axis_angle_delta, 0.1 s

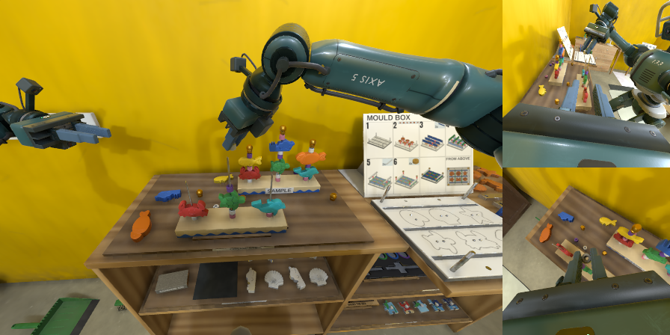R 486 22 258, 42 43 -80, 75 -67 3, 17. L 508 332 273, -10 -98 -15, -99 10 -1, 27. Base. Camera 119 -5 410, 86 -4 -52, -5 -100 0

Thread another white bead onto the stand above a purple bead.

right position: -1.4 1.5 0.6; rotation: 0.18 -0.02 -0.98 6.9; gripper: 1.4
left position: 0.0 0.0 0.0
